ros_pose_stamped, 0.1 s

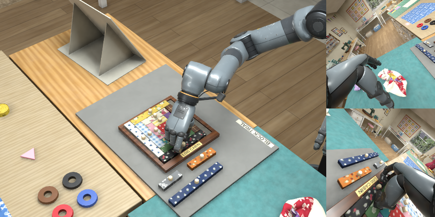R 566 -418 35, 8 0 -100, 99 10 8, 15, tips 18 23 108, 26 65 109, 6 43 71, -13 40 63. L 505 -29 287, 0 0 -100, -100 0 0, 96, tips 17 13 122, 29 -106 123, 6 -107 125, -18 -107 121. Camera 1352 80 1114, -58 -41 -70, -58 81 0
right_pose: {position: {x: 0.5655, y: -0.4181, z: 0.0349}, orientation: {x: 0.669, y: 0.743, z: 0.027, w: 0.027}}
right_gripper: {position: 0.0150}
right_thumb: {thumb_x: 0.0176, thumb_y: 0.0228, thumb_z: 0.1077}
right_index: {index_x: 0.0256, index_y: 0.0654, index_z: 0.1088}
right_middle: {middle_x: 0.0056, middle_y: 0.0431, middle_z: 0.0705}
right_ring: {ring_x: -0.0132, ring_y: 0.0401, ring_z: 0.0627}
left_pose: {position: {x: 0.5046, y: -0.0293, z: 0.2872}, orientation: {x: -0.707, y: 0.707, z: 0.000, w: 0.000}}
left_gripper: {position: 0.0960}
left_thumb: {thumb_x: 0.0168, thumb_y: 0.0126, thumb_z: 0.1220}
left_index: {index_x: 0.0291, index_y: -0.1060, index_z: 0.1235}
left_middle: {middle_x: 0.0056, middle_y: -0.1069, middle_z: 0.1246}
left_ring: {ring_x: -0.0180, ring_y: -0.1070, ring_z: 0.1210}

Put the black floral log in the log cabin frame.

right_pose: {position: {x: 0.5659, y: -0.4168, z: 0.0477}, orientation: {x: 0.669, y: 0.742, z: 0.027, w: 0.027}}
right_gripper: {position: 0.0158}
right_thumb: {thumb_x: 0.0175, thumb_y: 0.0227, thumb_z: 0.1081}
right_index: {index_x: 0.0259, index_y: 0.0657, index_z: 0.1088}
right_middle: {middle_x: 0.0056, middle_y: 0.0437, middle_z: 0.0742}
right_ring: {ring_x: -0.0132, ring_y: 0.0401, ring_z: 0.0667}
left_pose: {position: {x: 0.5047, y: -0.0294, z: 0.2872}, orientation: {x: -0.707, y: 0.707, z: 0.000, w: 0.000}}
